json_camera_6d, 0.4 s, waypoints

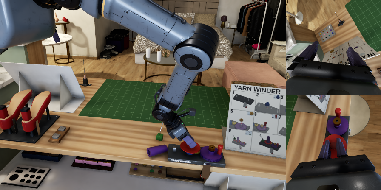R 204 199 962, 62 68 40, 12 42 -90, 23. L -502 -339 1274, -2 50 86, 61 69 -39, 94. Base. Camera 661, 2 -90 -43
{"right": {"position": [0.204, 0.199, 0.962], "rotation": [0.776, -0.605, -0.181, 0.118, 0.420, -0.900], "gripper": 0.023}, "left": {"position": [-0.502, -0.339, 1.274], "rotation": [0.794, -0.516, 0.320, 0.607, 0.693, -0.389], "gripper": 0.094}, "base": [0.000, 0.000, 0.000]}

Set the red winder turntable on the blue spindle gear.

{"right": {"position": [0.203, 0.201, 0.962], "rotation": [0.771, -0.618, -0.152, 0.164, 0.423, -0.891], "gripper": 0.000}, "left": {"position": [-0.502, -0.339, 1.274], "rotation": [0.795, -0.516, 0.320, 0.607, 0.694, -0.389], "gripper": 0.094}, "base": [0.000, 0.000, 0.000]}
